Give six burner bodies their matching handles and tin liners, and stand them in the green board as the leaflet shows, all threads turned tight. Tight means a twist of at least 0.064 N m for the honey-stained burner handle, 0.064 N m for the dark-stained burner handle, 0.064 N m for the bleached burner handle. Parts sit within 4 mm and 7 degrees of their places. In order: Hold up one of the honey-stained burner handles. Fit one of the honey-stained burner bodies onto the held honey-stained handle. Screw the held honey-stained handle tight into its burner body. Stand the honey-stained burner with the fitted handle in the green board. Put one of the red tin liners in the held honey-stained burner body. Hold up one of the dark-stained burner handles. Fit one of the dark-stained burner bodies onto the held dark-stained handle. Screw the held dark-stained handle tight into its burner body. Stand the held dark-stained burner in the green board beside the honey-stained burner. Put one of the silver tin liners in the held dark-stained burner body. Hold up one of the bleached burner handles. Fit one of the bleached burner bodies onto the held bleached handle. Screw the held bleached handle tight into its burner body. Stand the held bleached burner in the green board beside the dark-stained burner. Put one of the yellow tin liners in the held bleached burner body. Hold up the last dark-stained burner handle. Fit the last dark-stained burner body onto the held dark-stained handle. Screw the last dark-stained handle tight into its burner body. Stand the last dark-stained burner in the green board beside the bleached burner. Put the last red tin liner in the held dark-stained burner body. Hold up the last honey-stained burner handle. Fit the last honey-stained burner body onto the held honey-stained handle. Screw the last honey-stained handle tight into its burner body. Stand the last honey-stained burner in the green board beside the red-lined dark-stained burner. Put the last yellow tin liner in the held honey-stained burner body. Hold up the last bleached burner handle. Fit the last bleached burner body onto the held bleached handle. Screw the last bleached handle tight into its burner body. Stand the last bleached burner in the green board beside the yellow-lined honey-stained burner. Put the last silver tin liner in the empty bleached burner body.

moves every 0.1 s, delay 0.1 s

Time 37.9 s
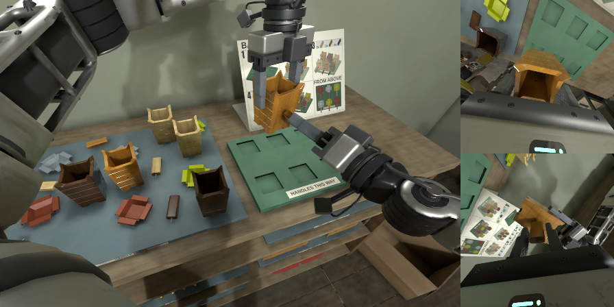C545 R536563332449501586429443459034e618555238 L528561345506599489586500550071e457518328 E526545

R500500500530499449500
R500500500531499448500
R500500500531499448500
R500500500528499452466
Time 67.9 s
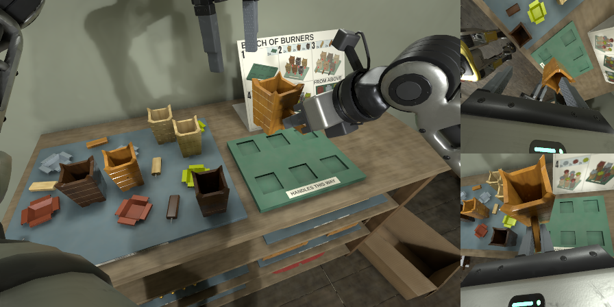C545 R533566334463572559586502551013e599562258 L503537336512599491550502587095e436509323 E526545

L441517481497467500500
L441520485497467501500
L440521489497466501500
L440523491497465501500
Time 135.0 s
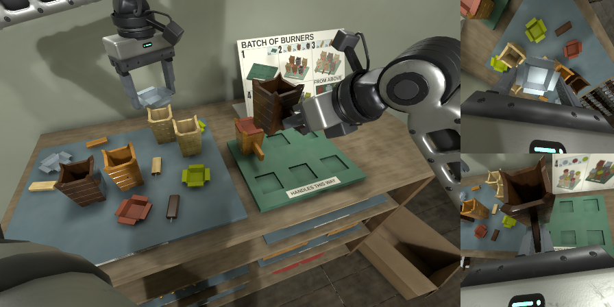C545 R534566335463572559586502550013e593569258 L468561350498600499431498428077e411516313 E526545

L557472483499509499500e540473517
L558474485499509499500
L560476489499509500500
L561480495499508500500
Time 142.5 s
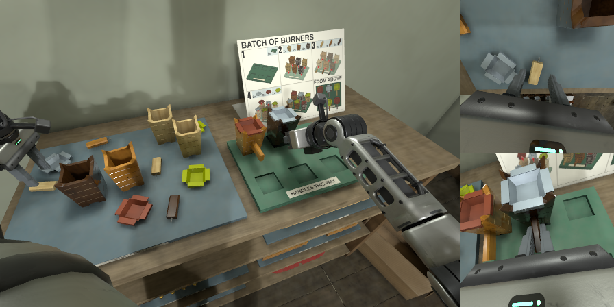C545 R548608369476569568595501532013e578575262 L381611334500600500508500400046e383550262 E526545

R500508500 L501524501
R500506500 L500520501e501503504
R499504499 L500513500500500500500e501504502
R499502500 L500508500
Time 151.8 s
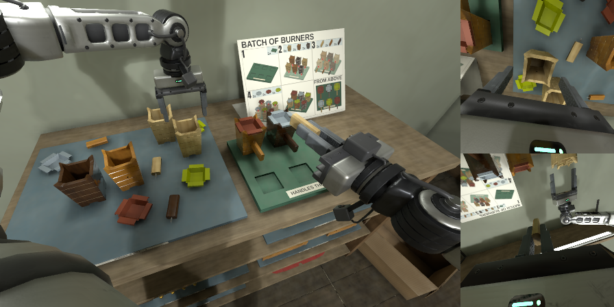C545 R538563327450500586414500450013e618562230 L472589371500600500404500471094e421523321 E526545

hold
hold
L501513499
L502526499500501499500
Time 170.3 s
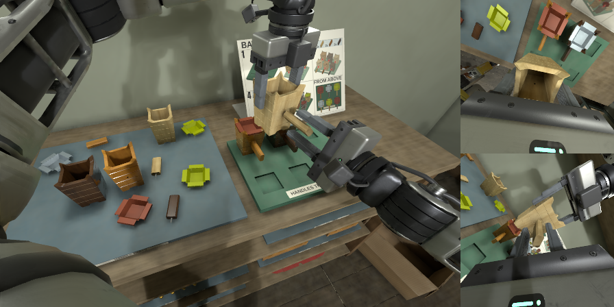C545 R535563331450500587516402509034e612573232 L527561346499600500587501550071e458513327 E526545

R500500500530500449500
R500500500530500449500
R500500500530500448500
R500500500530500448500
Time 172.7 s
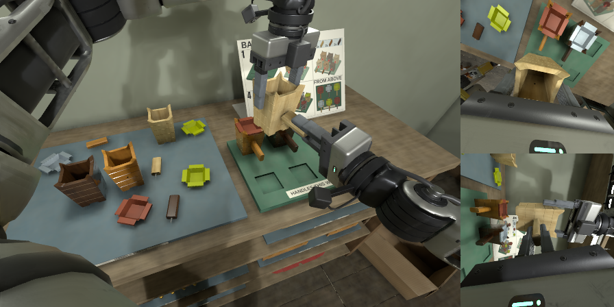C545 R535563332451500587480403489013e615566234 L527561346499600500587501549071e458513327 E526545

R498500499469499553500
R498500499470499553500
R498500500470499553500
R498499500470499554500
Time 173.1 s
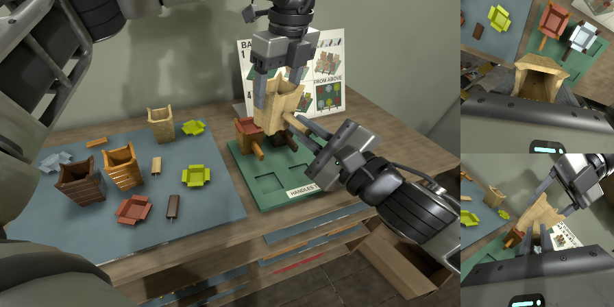C545 R535563332451500587554421531013e610575231 L527561346499600500587501549071e458513327 E526545

R498499499469499554500
R498499499470499553500
R498499500470499553500
R498499500470499554500e479520495
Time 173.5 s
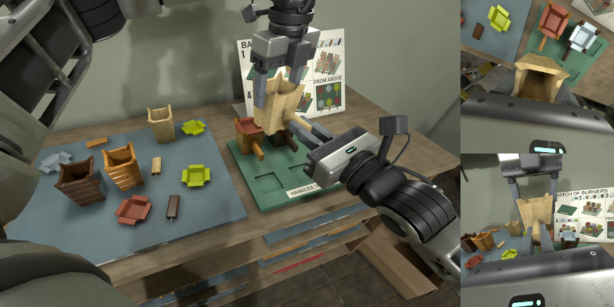C545 R535563332450500587587499550013e603584228 L527561346499600500587501549071e458513327 E526545

R499499500470499554500
R499499500470499553500
R498499500470500553500
R498500500470500553500
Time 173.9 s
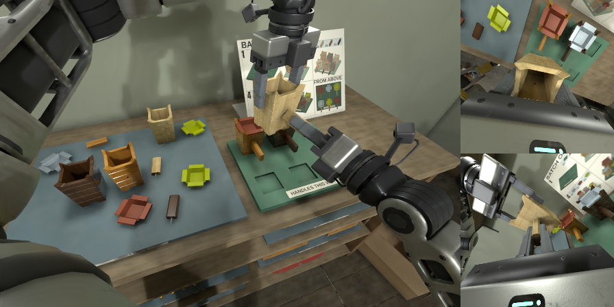C545 R535563332450500587547584526013e588596225 L527561346499600500587501549071e458513327 E526545

R498500500470500553500
R499500500470499553500
R499500500470499553500
R499500500469500553500
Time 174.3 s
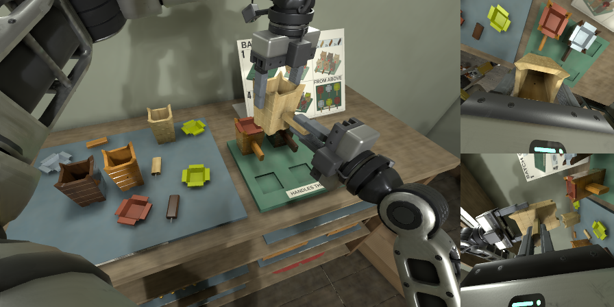C545 R535563332450500587482598489013e574602224 L527561346499600500587501550071e458513327 E526545

R498500500471500550500
R498500500482500532500
R499500500493499512500
hold
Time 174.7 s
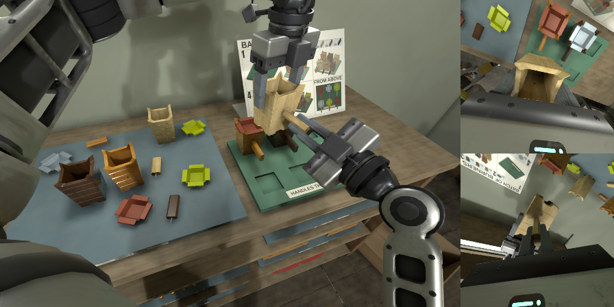C545 R535563332450500587433564461013e557604225 L527561346499600500587501549071e458513327 E526545

hold
R498500499500500500521
hold
hold
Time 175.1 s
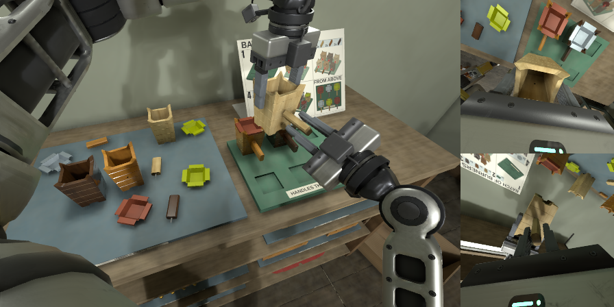C545 R535563331450500587433564461034e556604225 L527561346499600500587501550071e458513327 E526545

hold
R501501501502500497500
R500500501513500479500
R500500500524500459500
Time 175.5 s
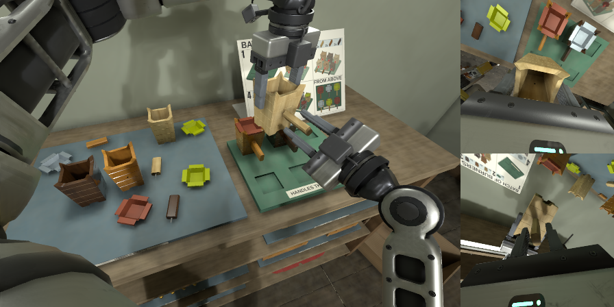C545 R535563332450500587437568463034e557604225 L527561346499600500587500550071e458513327 E526545

R500500499529500449500
R500500499530499448500
R500500500530499448500
R500501500531500448500e547481502
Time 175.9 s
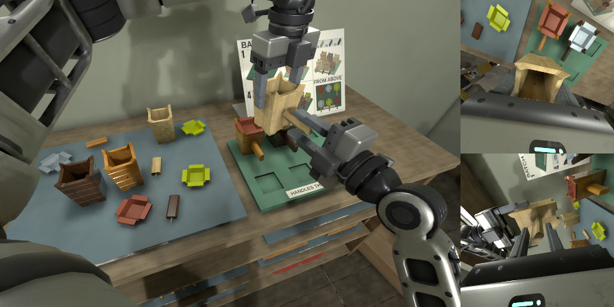C545 R535563332450500586503600501034e574602224 L527561346499600500587500550071e458513327 E526545

R500500500531500448500
R500500500530500448500
R500500500530500448500
R500500500530500448500
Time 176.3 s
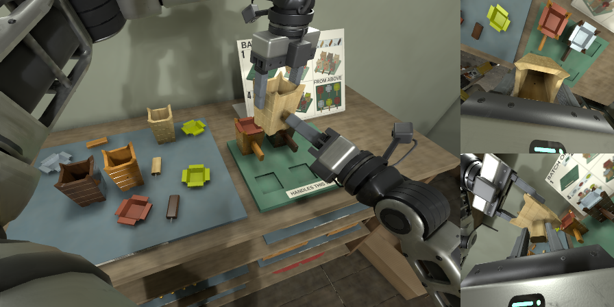C545 R534563332450500587569560540034e592593226 L527561346499600500587501550071e458513327 E526545

R500500500530500448500
R500500499530500448500
R500501499530500448500
R499500500530500448500
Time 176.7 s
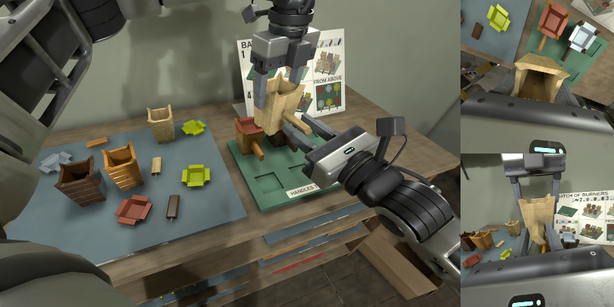C545 R535563332450500587584474548034e603584228 L527561346499600500587501550071e458513327 E526545

R500500500530500448500
R500500500530500448500
R500500500530500448500
R500500500530500448500
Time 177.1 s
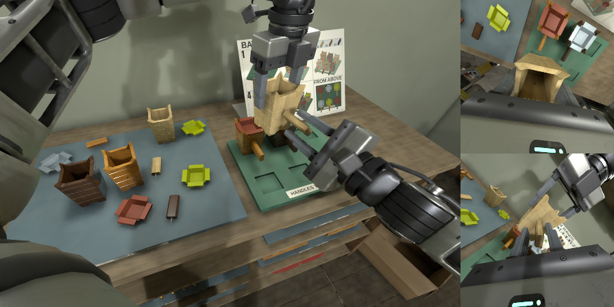C545 R534563332450500587535408520034e610575231 L527561346499600500587501550071e458513327 E526545

R500500500530500448500
R500500500530500449500
R500500500530500449500
R500500500530500448500
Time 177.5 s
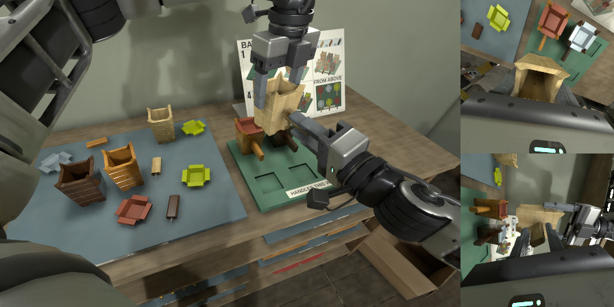C545 R534563332450499586452417471034e615564235 L527561346499600500587501550071e458513327 E526545

R500500500530500448500
R500500500530500448500
R500500500530500448500e504466513
R500500500530500448500
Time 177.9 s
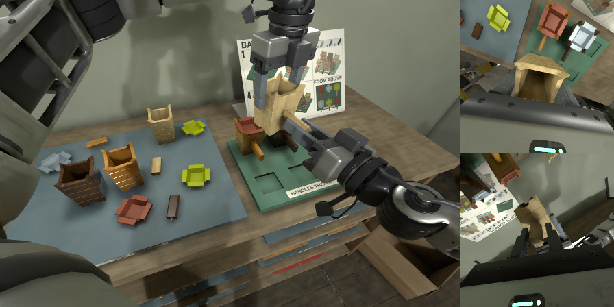C545 R535564332450500586415481451034e617555238 L527561346499600500587501550071e458513327 E526545

R500500500530500448500
R500500500528500452466
R500499500517500470500
R500500500506500489500
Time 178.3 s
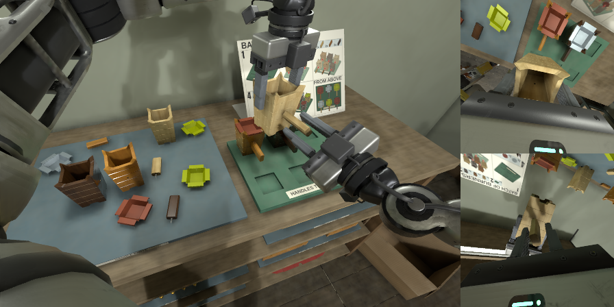C545 R535564332450499586431560460017e618542244 L527561346499600500587501550071e458513327 E526545

hold
R499501500497500504500
R499501500487500522500
R499501499475499541500
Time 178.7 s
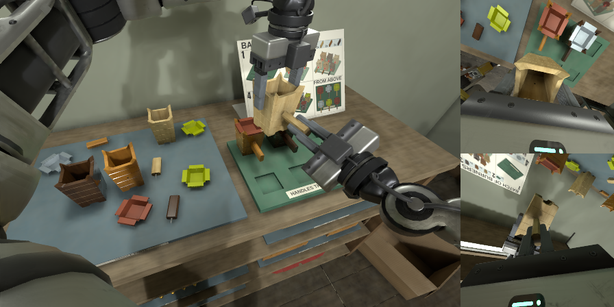C545 R535563332450499587426552458013e618542244 L527562346499600500587501549071e458513327 E526545

R499501499470499551500
R498501499469499553500e499527490
R498501499469499553500
R498500499468499553500
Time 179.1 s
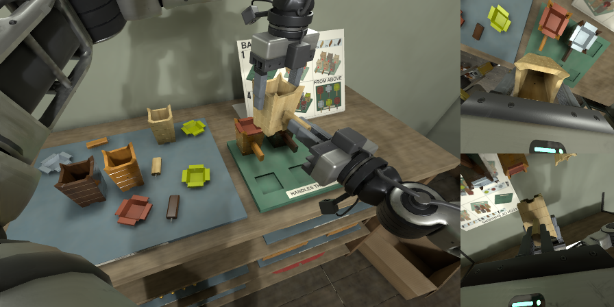C545 R535563332450499587415478451013e618552240 L527562346499600500587501549071e458513327 E526545

R498500499468499553500
R498501499469499553500
R497501499469499553500
R497500499469498554500
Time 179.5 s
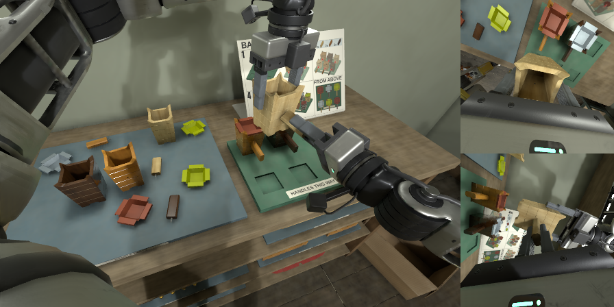C545 R535563332451500587462410478013e615563236 L527561346499600500587501549071e458513327 E526545

R498500499469498554500
R498500499469499553500
R497499499469499553500
R497499499470499553500
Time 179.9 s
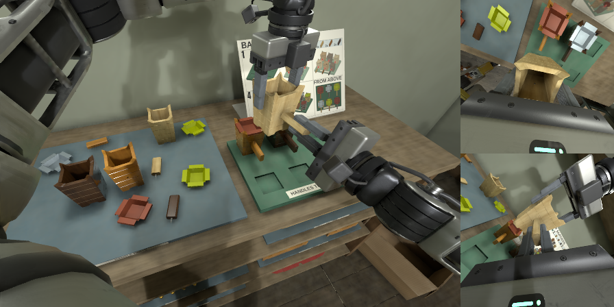C545 R535564332451500587537410521013e611573232 L527561346499600500587501549071e458513327 E526545

R497499499470499554500
R498499499470499554500
R498499499470499554500
R498499499470499553500
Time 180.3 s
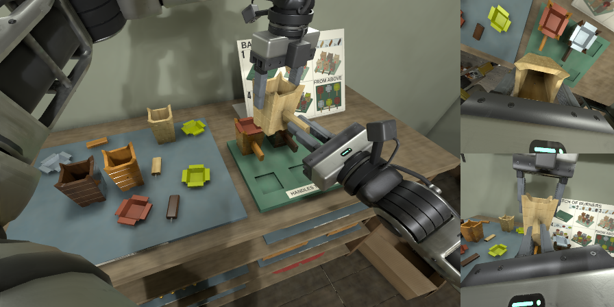C545 R535564332451500587586489549013e602585228 L527561346499600500587501549071e458513327 E526545

R498499499470499553500
R498499500470499554500
R498499500470499554500
R499499500470499554500e468520496
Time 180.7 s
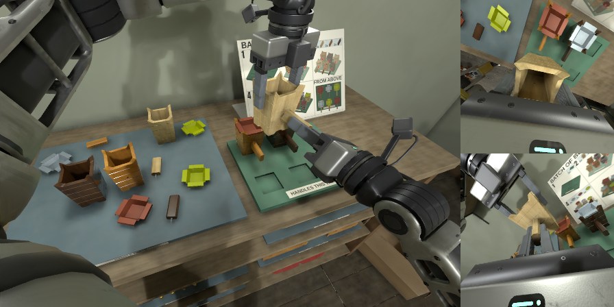C545 R535564332450500587568562539013e594592226 L527561346499600500587501549071e458513327 E526545

R499499500469499553500
R499500500469499553500
R498500500469500553500
R498500500469500554500
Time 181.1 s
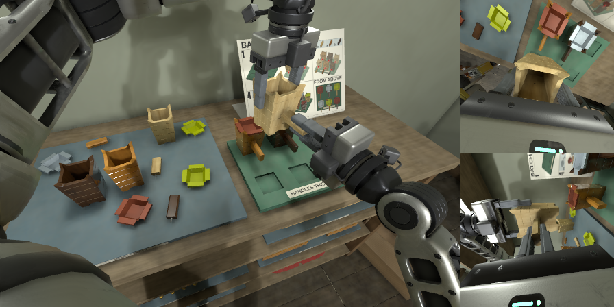C545 R535563332450500587500600500013e579600225 L527561346499600500587501550071e458513327 E526545

R499500500469499554500
R499500500472499550500
R499501499482500531500
R498501499493500512500
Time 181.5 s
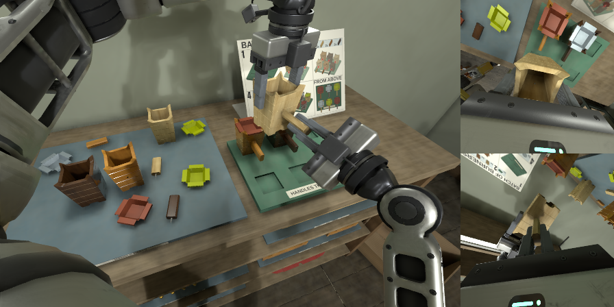C545 R535563332450500587436567463013e559604225 L527561346499600500587501549071e458513327 E526545

hold
hold
R499500500500499500521
hold
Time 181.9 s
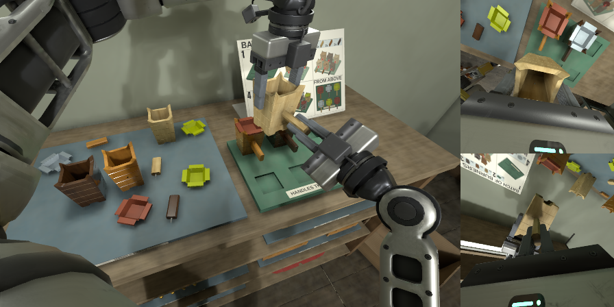C545 R535563332451500587433563462013e556604225 L527561346499600500587501549071e458513327 E526545

hold
hold
R500500500502500496500
R500500500512500478500
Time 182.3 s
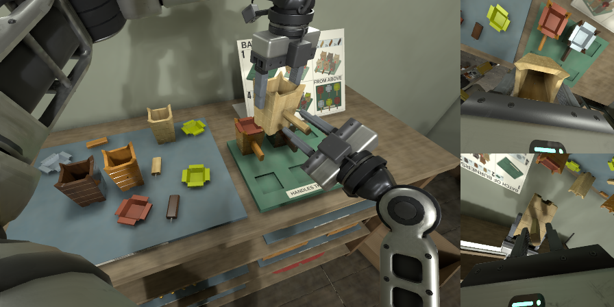C545 R534563332450500587433564462034e556604225 L527561346499600500587500550071e458513327 E526545

R500500500523500459500
R500500500529499450500
R500500500530499448500
R501500500531500448500
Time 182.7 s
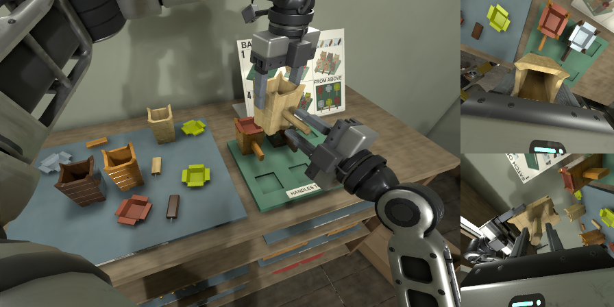C545 R534563332449500586483598490034e569603225 L527561346499600500587500550071e458513327 E526545

R500500499531500448500
R500500499530499448500
R500500500530499448500
R501501500530500448500
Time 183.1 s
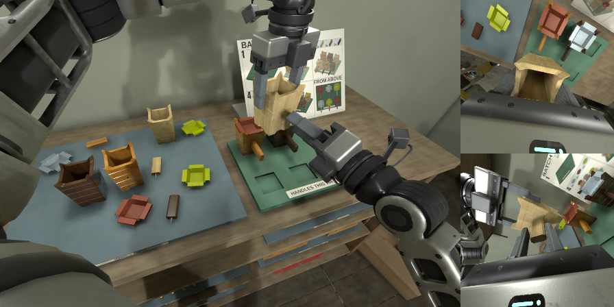C545 R534563332449500586556576533034e588596226 L527561346499600500587501550071e458513327 E526545

R500500500530500448500
R500499500530499448500
R500500500530499448500
R500501500530499448500
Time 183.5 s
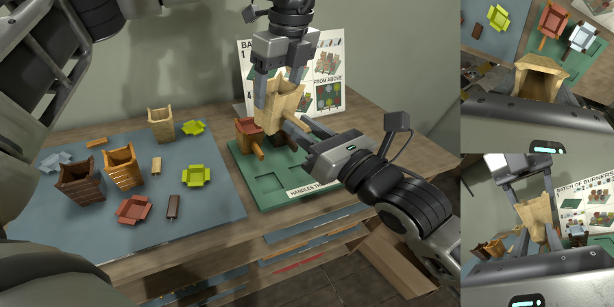C545 R534563332449501586586497551034e601586228 L527561346499600500587501550071e458513327 E526545

R500500500531499449500
R500500500531499449500
R500500500530500448500
R500500500530500448500
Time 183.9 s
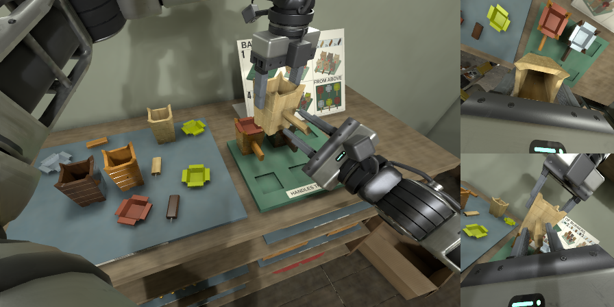C545 R534563332449500586551420531034e609577231 L527561346499600500587501550071e458513327 E526545

R500500500531500449500
R500500500531499449500
R500500500530500448500
R500500500530500448500e510472510
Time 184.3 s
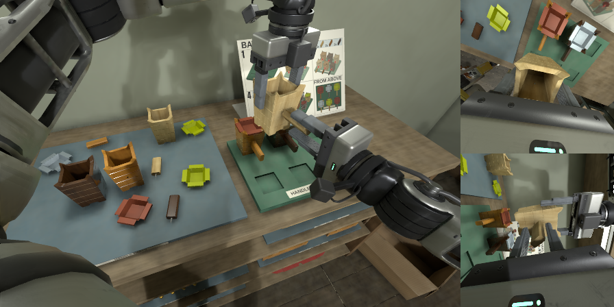C545 R534563332449500586478403487034e613568234 L527561346499600500587501550071e458513327 E526545

R500500499530500449500
R501500500530499449500
R500500500530499448500
R500500500531500448500
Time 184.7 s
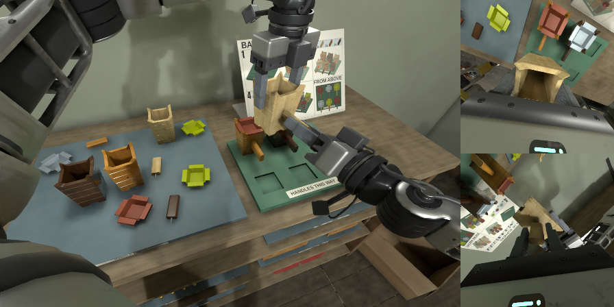C545 R534564332449501586421459454034e617557238 L527561346499600500587501550071e458513327 E526545

R499500500531499448500
R499500500530499448500
R500499500528500452466e498467513
R500500500518500470500
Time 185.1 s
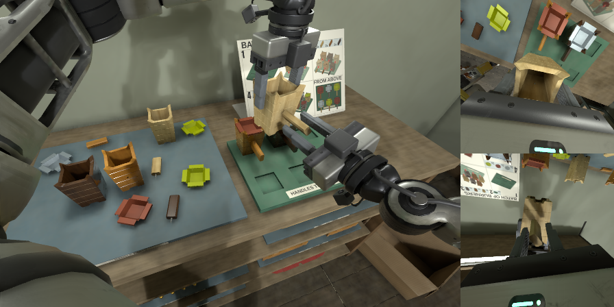C545 R534564332449501586428554457029e618541244 L527561346499600500587501550071e458513327 E526545

R500500500
R499501499500499499500
R499500499497499504500
R499501500487500522500
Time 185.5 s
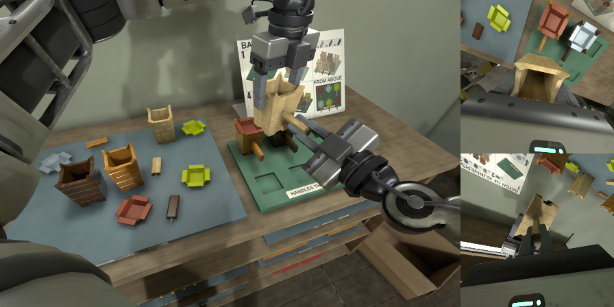C545 R535563332449500586432562460013e618540244 L527561346499600500587501550071e458513327 E526545

R499501500475500541500
R499501499470499551500
R499501499469499552500
R498501499468499552500
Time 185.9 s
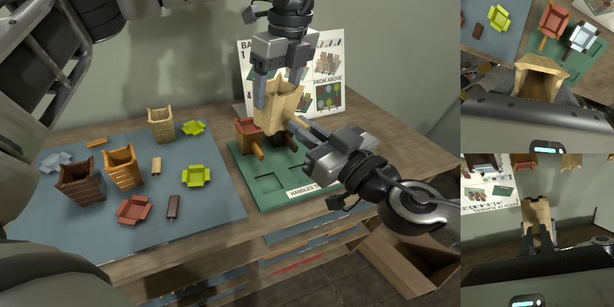C545 R535563332450500586414499450013e618549241 L527562346499600500587501550071e458513327 E526545

R498501499468499553500
R498501499468499553500
R498501499468499552500
R498500499469499552500
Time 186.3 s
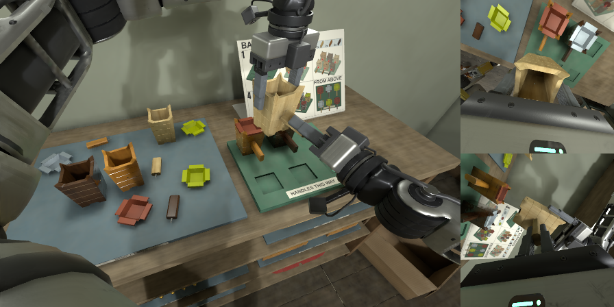C545 R535564332450500587454415474013e615564235 L527562346499600500587501550071e458513327 E526545

R498500499469499553500
R498500499469499553500
R498500499469499553500e492517495
R497500499469499553500
